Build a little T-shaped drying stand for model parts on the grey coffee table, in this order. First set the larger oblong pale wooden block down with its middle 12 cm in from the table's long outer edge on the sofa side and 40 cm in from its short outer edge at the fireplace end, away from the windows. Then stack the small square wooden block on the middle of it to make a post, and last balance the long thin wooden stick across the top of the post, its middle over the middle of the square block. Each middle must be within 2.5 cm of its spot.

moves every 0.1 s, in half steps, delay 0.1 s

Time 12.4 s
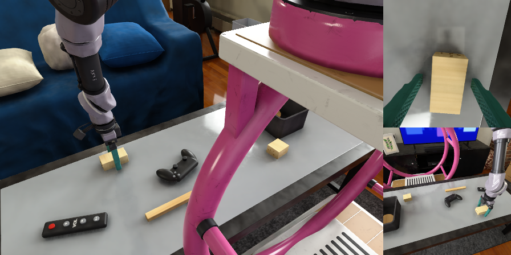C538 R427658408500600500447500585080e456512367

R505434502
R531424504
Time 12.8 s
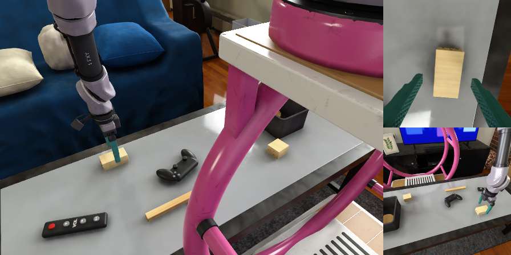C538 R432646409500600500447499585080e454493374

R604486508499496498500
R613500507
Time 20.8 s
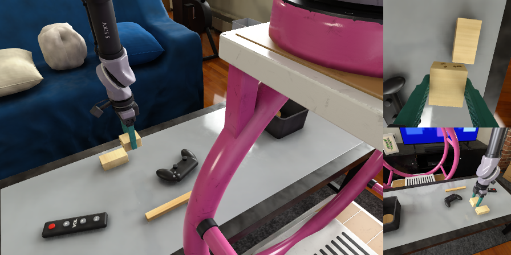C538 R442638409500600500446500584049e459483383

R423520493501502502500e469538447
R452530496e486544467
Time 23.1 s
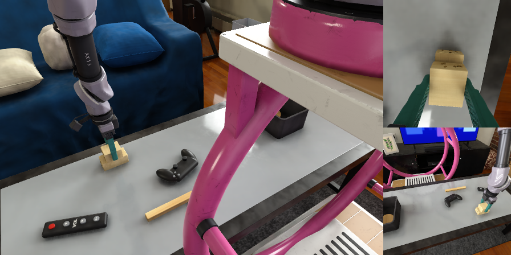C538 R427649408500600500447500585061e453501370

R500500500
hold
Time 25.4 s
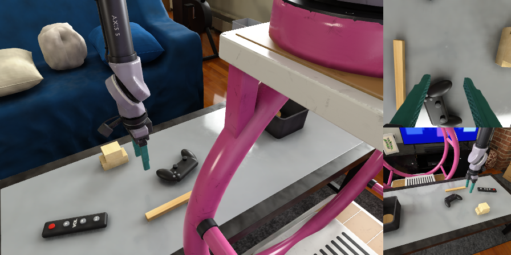C538 R461634382500600500447500585054e465475390

R583512439
R577526441
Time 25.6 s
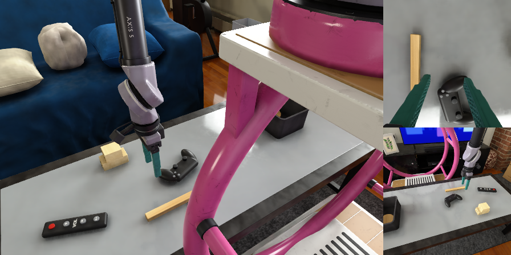C538 R470635376500600500447500585054e471477396

R569542448
R549552464e537562515
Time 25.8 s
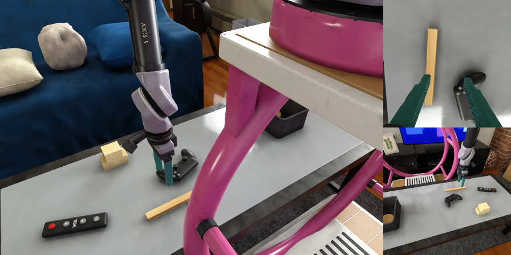C538 R479637369500600500447500585054e476483399

R529554479
R512536492
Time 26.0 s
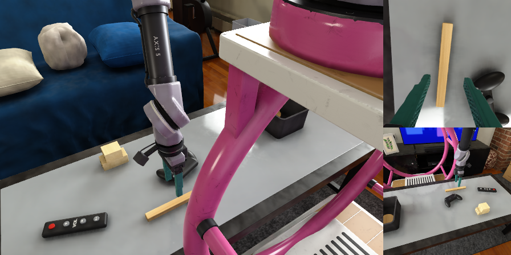C538 R484643365500600500447500585054e480490401

hold
hold
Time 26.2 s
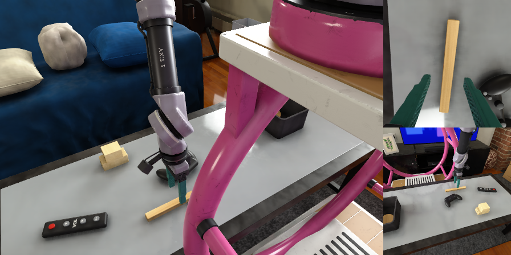C538 R486647364500600500447500585054e481495401

hold
R500520500
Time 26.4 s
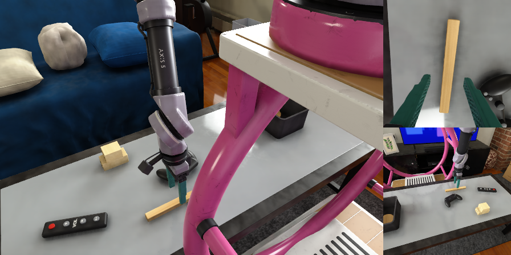C538 R486647364500600500447500585054e481495401

R500540500
R502546499
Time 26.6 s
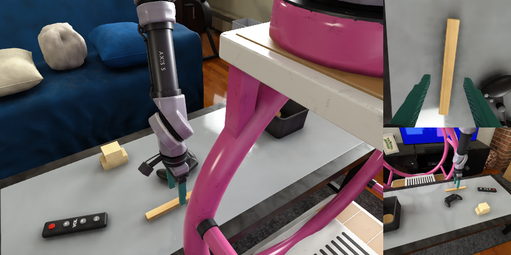C538 R486650364500600500447500585054e481496400

R500540500e507528495
R500532500
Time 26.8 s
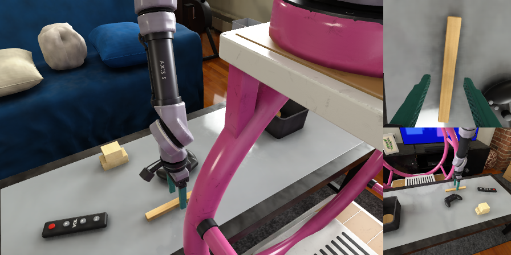C538 R486655364500600500447500585054e482502399

R500524500
hold
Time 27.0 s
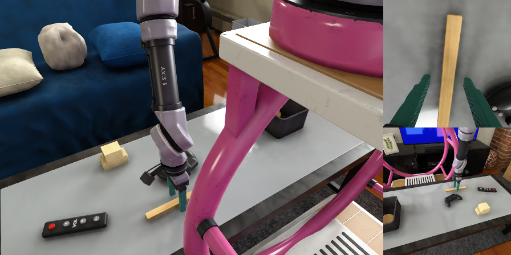C538 R486658364500600500447500585054e482505398

R500504500
hold
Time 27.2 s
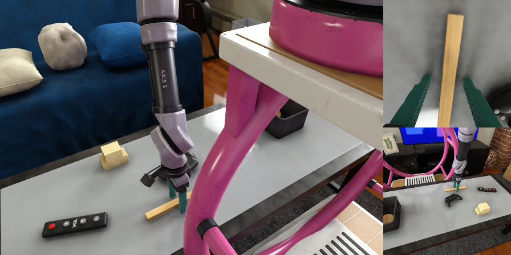C538 R486658364500600500447500585054e482505398

hold
R500502500500502500460
R500502500500502500460
R502500499500500500460
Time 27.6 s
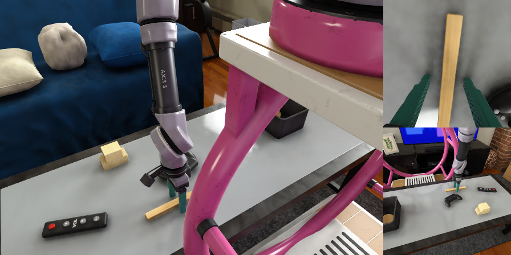C538 R485659364500600500448500585054e482505398

R502500499
R500502500500500500460
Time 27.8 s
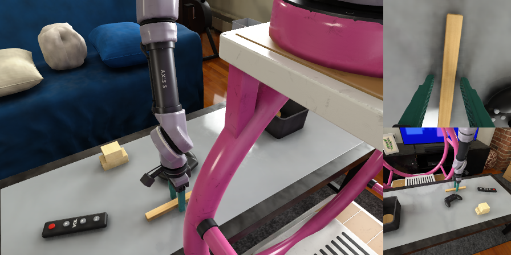C538 R486658364500600500448500585028e482505398

R500502500501500502490
R500502500501500502490
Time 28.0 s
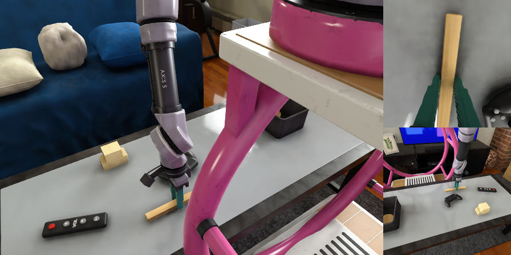C538 R485658364500600500448500585021e482505398

R502502499500500500490
hold
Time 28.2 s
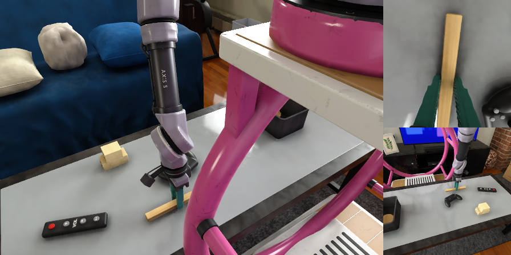C538 R486658364500600500448500585021e482505398

hold
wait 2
R500474500
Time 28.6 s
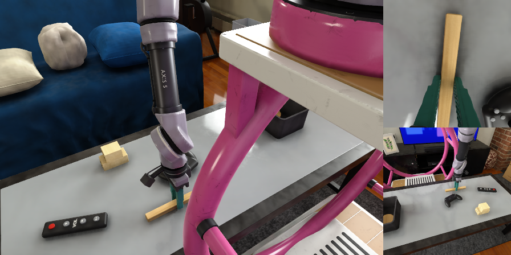C538 R486658364500600500448500585021e482505398

R498444501
R492422507e490416520
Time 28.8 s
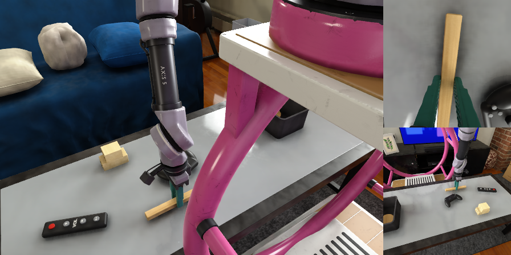C538 R485653364500600500448500585021e481500399

R482412515e486402515
R462416530e471394502
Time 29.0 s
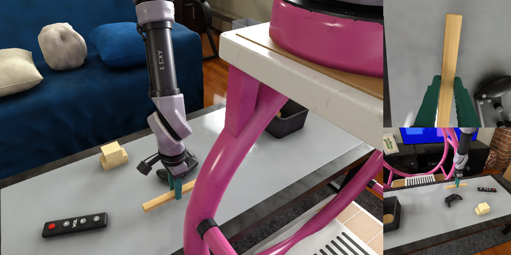C538 R484646365500600500448500585021e481496400

R444428541e458398483
R431448550e450414471
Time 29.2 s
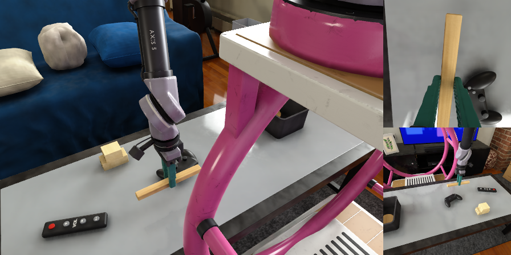C538 R479637369500600500448500585021e478485401

R422466557e446432462
R416480561
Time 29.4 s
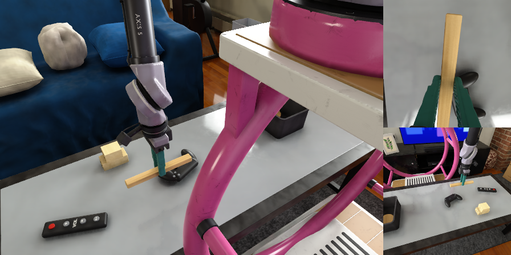C538 R471632375500600500448500585021e473476398

R414488564
R416496563
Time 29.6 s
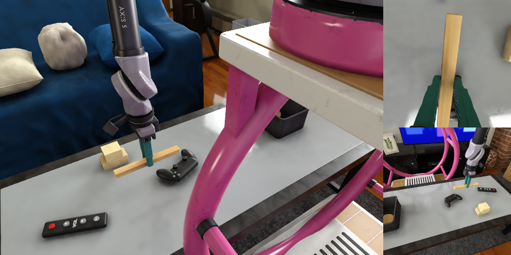C538 R462630381500600500448500585021e467471393

R416500563
R416500563
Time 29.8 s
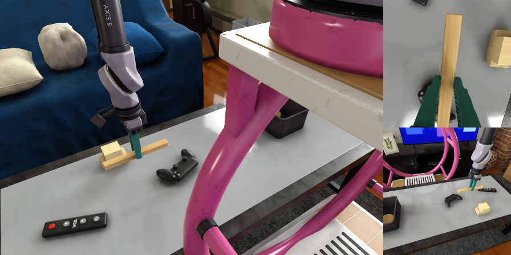C538 R453629388500600500448500585021e461470387

R416500563
R416502563
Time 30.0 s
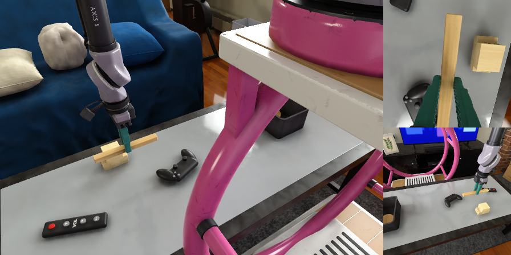C538 R441629397500600500448500585021e454472378

R421506559e469536454
R437520545
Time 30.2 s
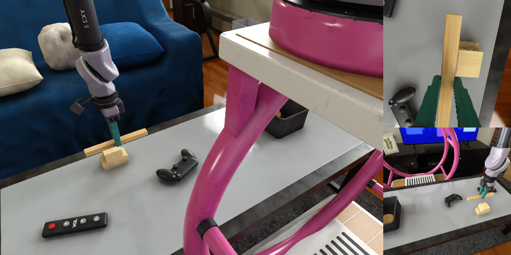C538 R433630403500600500448501585021e451477373

R459532529
R482524515
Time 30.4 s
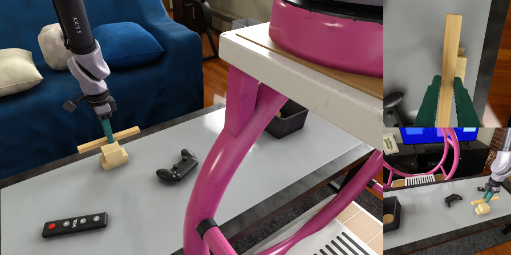C538 R428632406501600500447501585021e450480371

R496508506
hold
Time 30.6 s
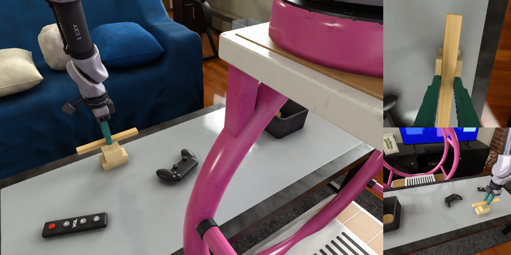C538 R427634407500600500448500585021e450485370

hold
hold
R500518500
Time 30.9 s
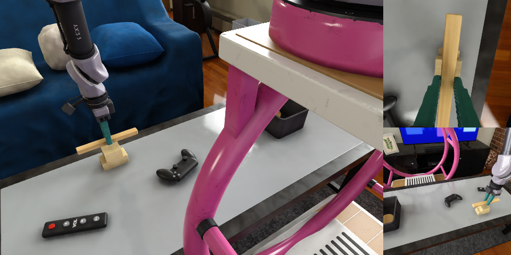C538 R427634407500600500448500585021e450485370

R500536500
R502536499
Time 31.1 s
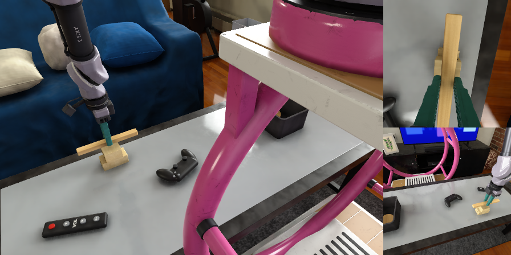C538 R427637407500600500448500585021e450486370

R503520501
R503508501
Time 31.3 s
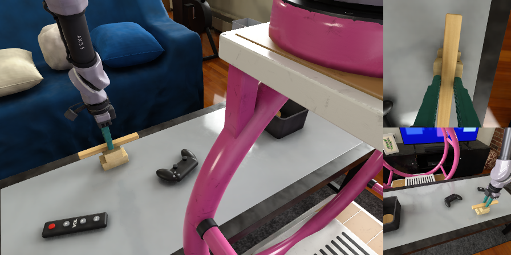C538 R427640407500600500448500585021e451491370

hold
hold
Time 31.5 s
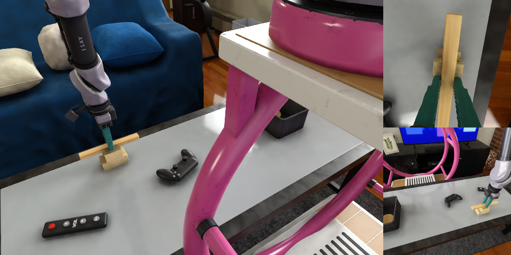C538 R427641408500600500448500585021e451492370

R501502497500500500534
hold
R500500500
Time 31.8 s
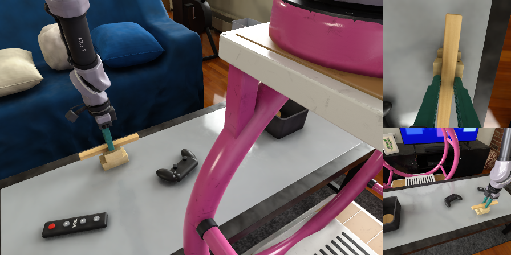C538 R427641407500600500448500585021e451492370

hold
hold
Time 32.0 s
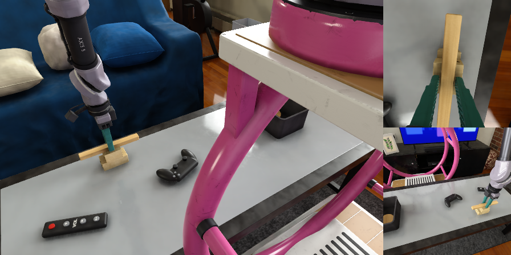C538 R427641408500600500448500585041e451492370

hold
R502496499
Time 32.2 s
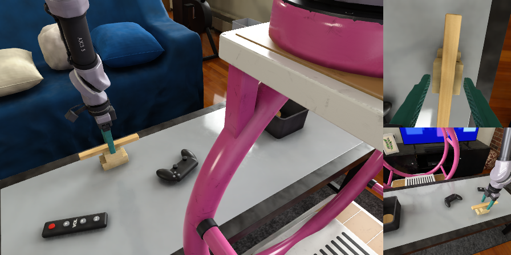C538 R427641408500600500448500585055e451492370

R502472499
R503442501
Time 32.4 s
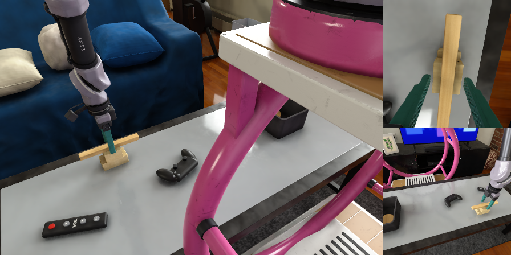C538 R427639407500600500448500585055e450489370

R506414504
R515400507
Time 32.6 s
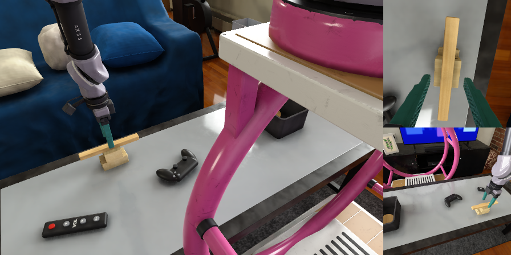C538 R427630408500600500448500585055e450480372

R534402520
R553416530
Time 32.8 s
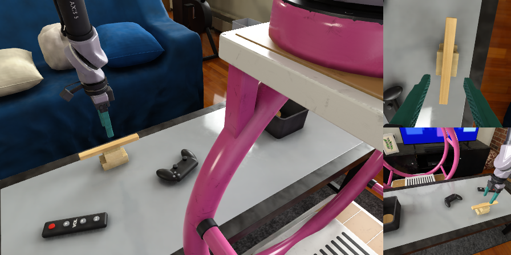C538 R430619410500600500448499585055e451468374

R564446537e532434537
R561474534e532462536
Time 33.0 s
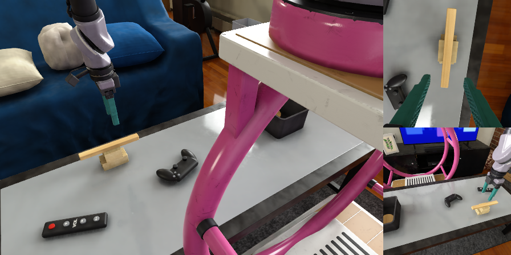C538 R435613413500600501448499585055e453463376

R540492522e521482522
hold
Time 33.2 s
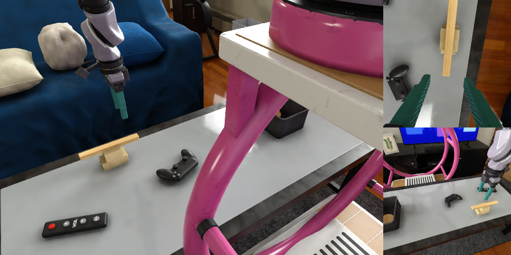C538 R441611416500600500448500585055e457460380

hold
R502500499
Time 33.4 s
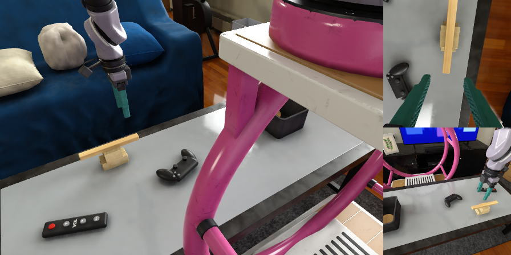C538 R442611417500600500448500585055e458459382

R502500499
hold
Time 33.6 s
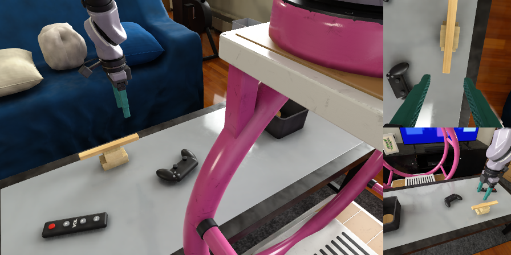C538 R442611417500600500448500585055e458459382

hold
hold
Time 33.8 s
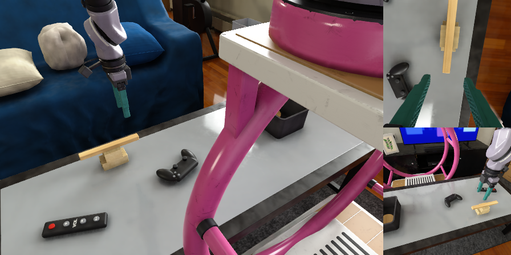C538 R442611417500600500448500585055e457459382

hold
hold
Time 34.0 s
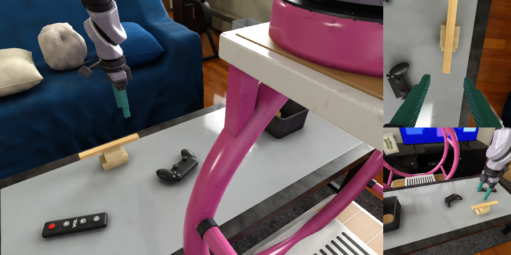C538 R442611417500600500448500585055e457459381

hold
hold
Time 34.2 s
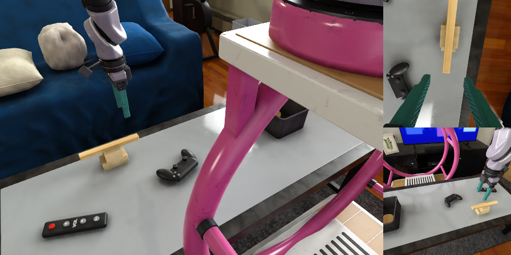C538 R442611417500600500448500585055e457459381

done
